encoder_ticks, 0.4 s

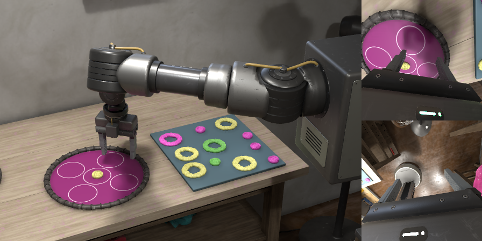R joints 147 45 -135 114 -75 33 148, 448 -379 327, 0 0 -100, 0 -100 0, 110. L joints 97 63 -118 86 -68 5 81, 484 542 51, 0 0 -100, -52 -85 0, 76. Torso joints 725. Camera -933 779 1010, 82 -25 -51, -29 -96 -1
3717,2565,509,3349,1193,2425,3730,110,3152,2762,700,3021,1274,2102,2973,76,725

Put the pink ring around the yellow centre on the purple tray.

3713,2567,509,3351,1196,2420,3732,110,3133,2633,715,3047,1283,2094,3105,82,728
